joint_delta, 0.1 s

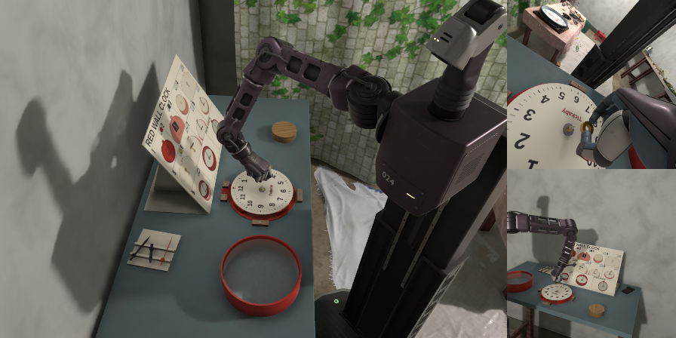R joints 70 88 -127 88 -53 61 30, 181 -424 80, 1 0 -100, -55 84 0, 8, tips 16 24 91, 15 51 92, 5 38 53, -8 36 47, -18 35 43. Torso joints 888. Base. Camera 756 319 1092, -42 -56 -72, -81 59 1

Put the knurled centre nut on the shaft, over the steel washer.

R480470494515431496461492t500507497i501492495m500500501r500500500l500500501 B500500500
